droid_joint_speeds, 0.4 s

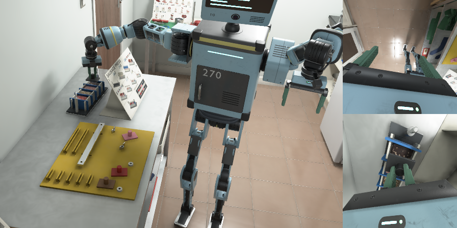R joints 101 125 -110 72 -88 74 88, -17 -793 142, -2 0 -100, -63 78 1, 20. L joints -27 145 38 74 134 -93 18, 479 354 505, 0 0 -100, 0 -100 0, 110. Torso joints 518. Base. Camera 1676 225 1130, -81 -24 -54, -33 94 7

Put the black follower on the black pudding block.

[0.05, 0.04, -0.06, -0.09, 0.00, -0.04, -0.03, 1.00, 0.01, 0.00, 0.00, 0.01, 0.00, 0.00, 0.01, 0.00, -0.001, 0.000, 0.000, 0.000]
